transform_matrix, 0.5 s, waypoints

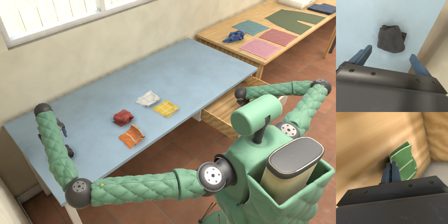R 639 -616 684, 12 -63 -77, -11 -78 62, 4. L 756 761 940, 0 0 -100, -20 98 -1, 105. Base. Camera -439 757 2031, 64 -39 -66, -52 -85 -1
right matrix: 0.986 -0.113 0.122 0.639 -0.011 -0.776 -0.631 -0.616 0.166 0.620 -0.767 0.684; gripper: 0.004
left matrix: -0.979 -0.202 0.003 0.756 -0.202 0.979 -0.005 0.761 -0.002 -0.005 -1.000 0.940; gripper: 0.105
base: 0.000 0.000 0.000

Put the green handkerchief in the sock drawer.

right matrix: 0.991 -0.085 0.103 0.642 0.003 -0.760 -0.650 -0.612 0.133 0.645 -0.753 0.680; gripper: 0.006
left matrix: -0.979 -0.202 0.004 0.755 -0.202 0.979 -0.004 0.761 -0.003 -0.005 -1.000 0.941
